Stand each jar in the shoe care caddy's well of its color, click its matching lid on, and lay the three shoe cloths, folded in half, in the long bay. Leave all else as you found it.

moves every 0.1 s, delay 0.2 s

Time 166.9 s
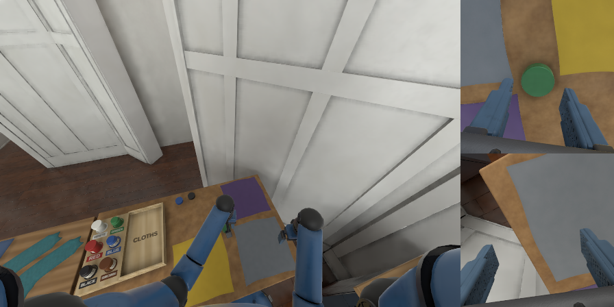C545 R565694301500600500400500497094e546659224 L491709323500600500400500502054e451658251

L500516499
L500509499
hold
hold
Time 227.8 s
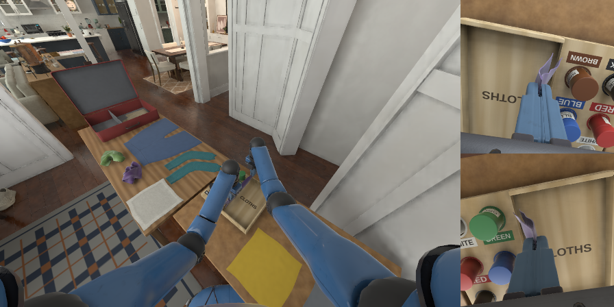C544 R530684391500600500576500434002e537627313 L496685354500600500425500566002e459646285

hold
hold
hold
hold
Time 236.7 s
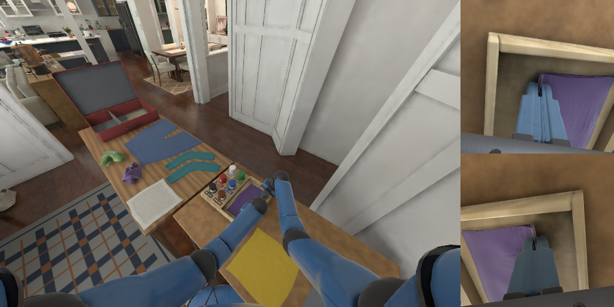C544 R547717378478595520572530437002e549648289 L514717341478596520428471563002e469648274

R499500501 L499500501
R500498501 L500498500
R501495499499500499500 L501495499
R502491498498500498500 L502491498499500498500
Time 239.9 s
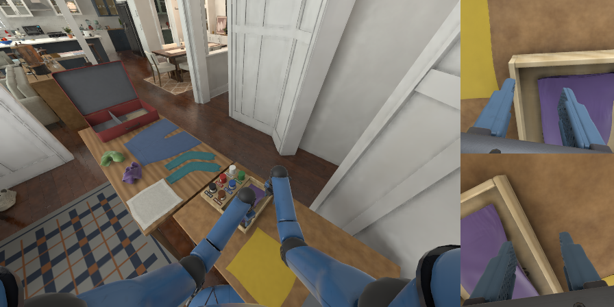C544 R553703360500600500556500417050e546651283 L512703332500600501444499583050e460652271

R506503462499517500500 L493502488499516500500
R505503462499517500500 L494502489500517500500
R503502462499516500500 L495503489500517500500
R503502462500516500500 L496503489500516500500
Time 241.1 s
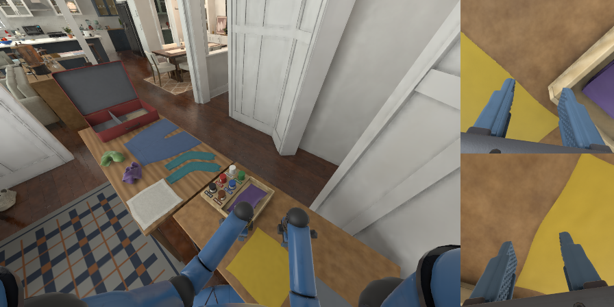C544 R557704310500600501486501401050e543660233 L508704317500600500514500599050e453657259

R495503462500517500500 L504502489500517500500
R493503463500516500500 L505503489499517500500
R492505464499516500500 L506506489499516499500
R491509466499516500500 L506510490500516499500
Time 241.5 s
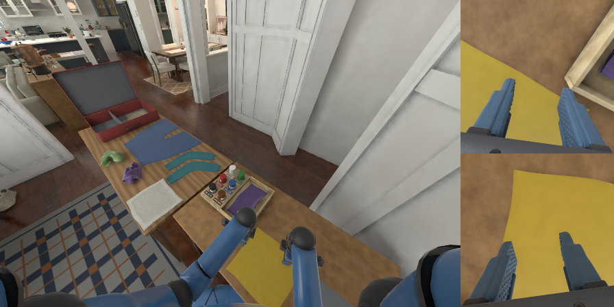C544 R556705290500600501458501409050e540656215 L510704311499600501542500591050e452658256

R490515469500516500500 L507514493500516500500
R489518474500515500500 L507518495500515500500
R492519483499510500500 L505519496500510500500
R495518491500504500500 L502519496500504500500
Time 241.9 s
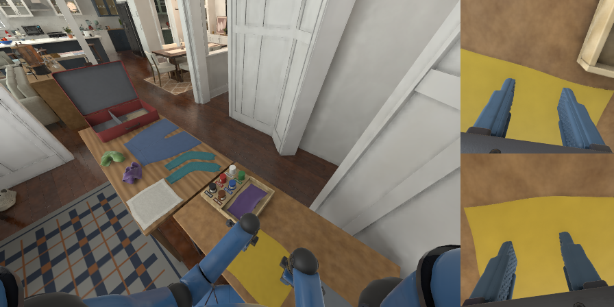C544 R553708277500600500440500420050e537648199 L513708307500600500561500580050e452658255

R496516496500501500500 L500516497
R496514498 L499514497
R497511499 L498511498
R497508499 L499508499
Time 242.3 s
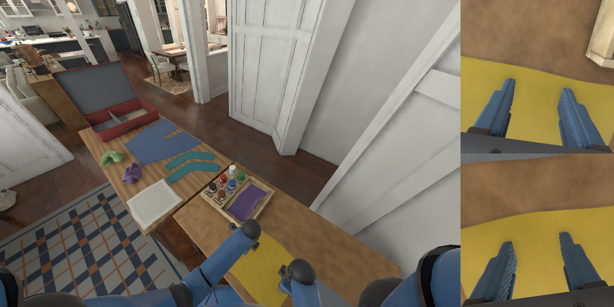C544 R552716271500600500432500426050e537645194 L515715304499600501568500574050e451658254

R497504500 L499505500
R497502501
hold
hold
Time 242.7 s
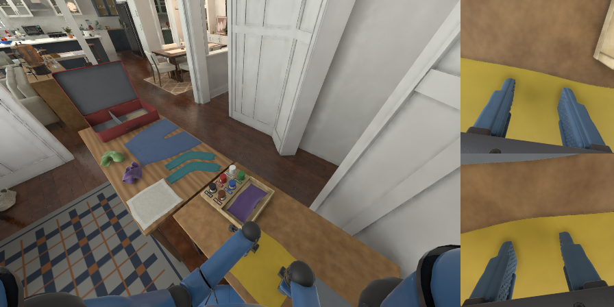C544 R552719270500600500433500426050e537645194 L515719304500600501568500574050e451659253

hold
hold
hold
R497500501
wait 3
L499502501
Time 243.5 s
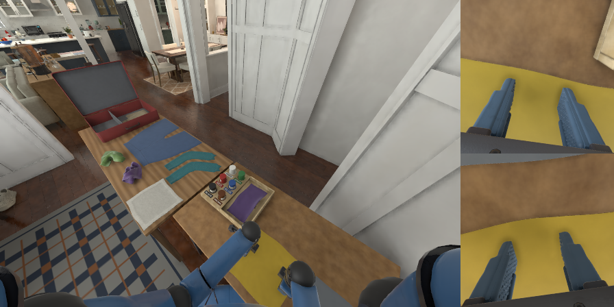C544 R552719270500600500433500426050e537645193 L515719304500600501568500574050e451659253

R497502502 L500503502
R497503502 L500504502
R497504502 L500504501
L499504501
R497503502 L499504501
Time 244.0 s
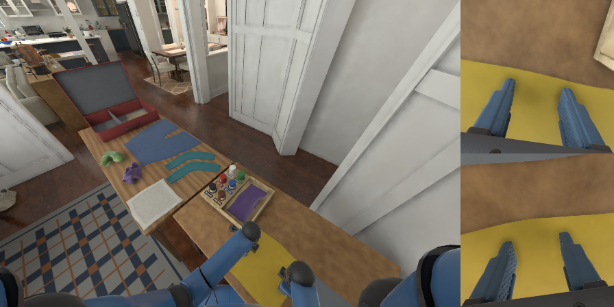C544 R552719270500600500433500426050e536645194 L515720304500600501568500574050e451659253

R497503502 L499504501
R496503501 L499504501
R496503501 L499504501
R497503502 L499504501
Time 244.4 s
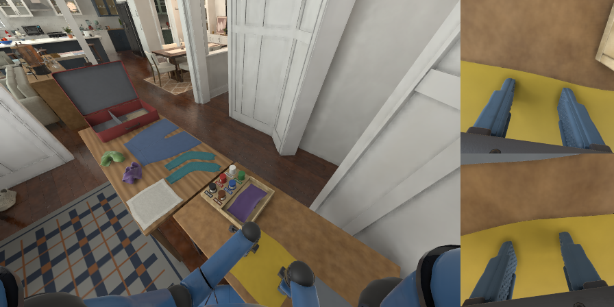C544 R552720270500600500433500426050e536645194 L515721304500600501568500574050e451659253

R497503502500500500494 L499505501499500500494
R497502502 L499504501
hold
hold
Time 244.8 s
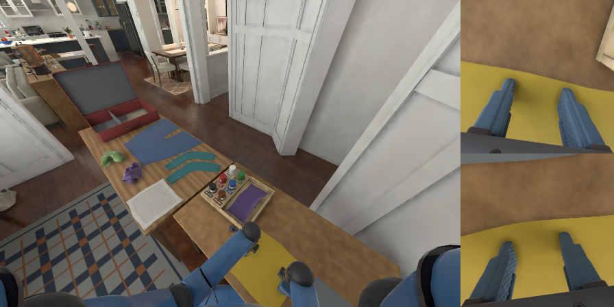C544 R552721270500600500433500426050e537645194 L515721304500600500568500574050e452658254

R497502502
hold
R497503502 L498504501500501500497
hold
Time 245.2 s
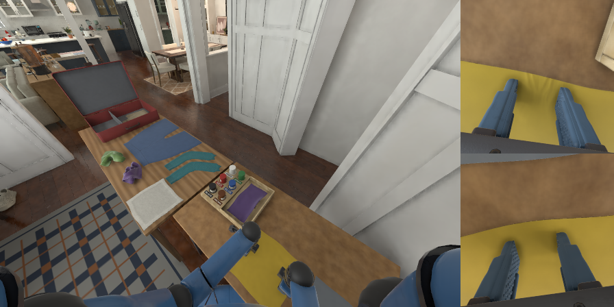C544 R552721270500600500433500426044e536645194 L515721304500600500567500574045e452658254

hold
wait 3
L498505501499500500503
hold
R497504502 L498504501500500500500
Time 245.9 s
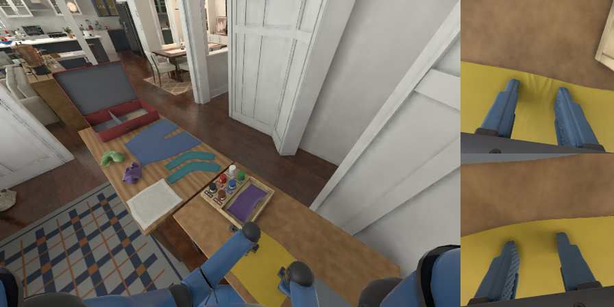C544 R552721270500600500433500426044e536645195 L515721304500600501568500573042e452658254

hold
R497503502 L498504501500500500503
L498505500499500500497
hold
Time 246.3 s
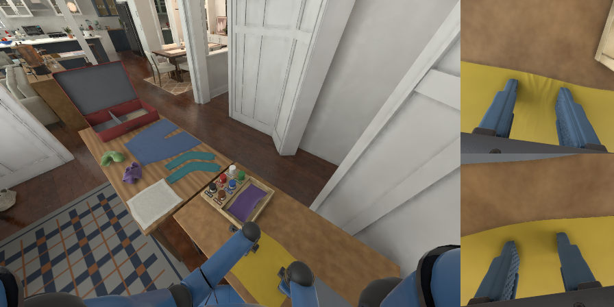C544 R552721270500600500433500426044e537645195 L515721304500600501568499573045e452659254

hold
L498504501500500500496
L498504501500500500509
hold
L499505501
hold
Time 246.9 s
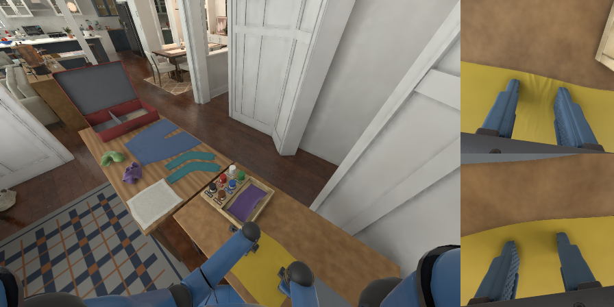C544 R552721270500600500433500426044e537645195 L515721304500600501568500573041e452659254

R497504502
L498504500
hold
R497503502
L498505500
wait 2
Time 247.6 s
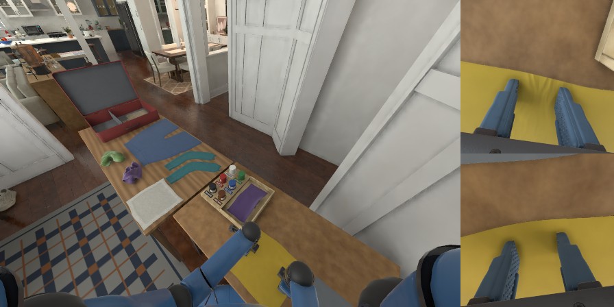C544 R552721270500600500433500426044e537645195 L515721304500600501568499573043e452659254

hold
hold
R497504502
hold
R497503502
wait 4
R497504502
hold
R497503502
hold
hold
hold
R497504502
hold
R497503502
R497503502500500500494 L498505500499500500495
hold
hold
R497504502
L499504501
R497503502
R497503502500500500493 L499505501500500500494
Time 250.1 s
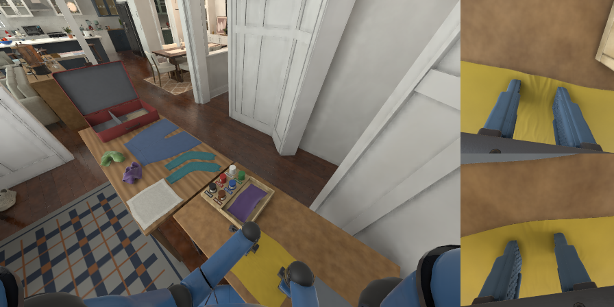C544 R552721270500600500433500426039e537645195 L515721304500600501568500573039e452659254

hold
R497504502 L498505500499500500497
hold
R497503502500500500494 L498504501500500500495
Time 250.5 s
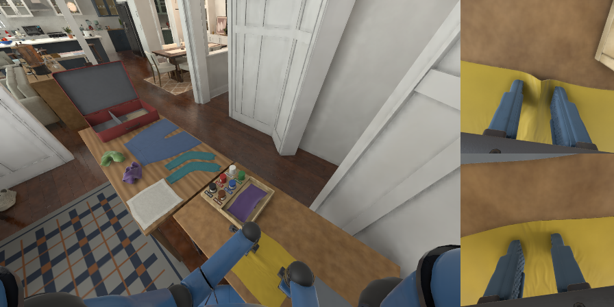C544 R552721270500600500432500426033e537645195 L515721304500600501568500573031e452658254

hold
R497504502500500500497 L499505501
hold
R497503502500500500496 L498505501499500500494
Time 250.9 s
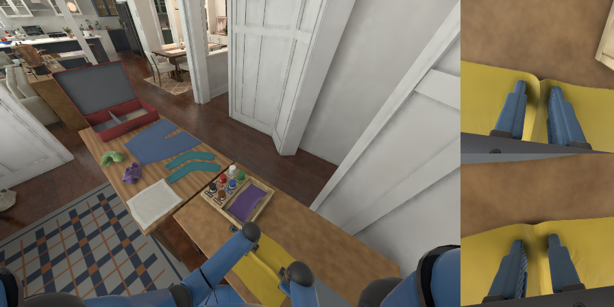C544 R552721270500600500432500426025e537645195 L515721304500600501568499573027e451659254

hold
R497504502500500500497 L499505501500500500497
hold
R497504502500500500496 L498504501499500500495
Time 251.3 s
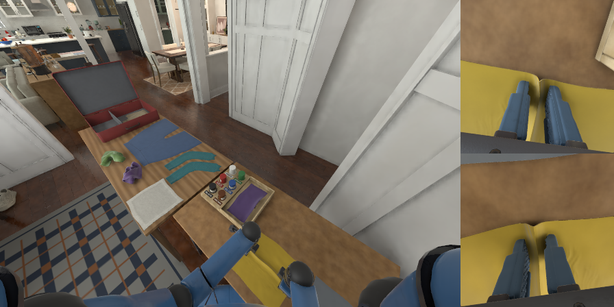C544 R552721270500600500432500426021e537645195 L515721304500600500568500573021e452658254

R497503502
R497503502500500500497 L499505501
hold
R497504502500500500494 L498505501500500500493
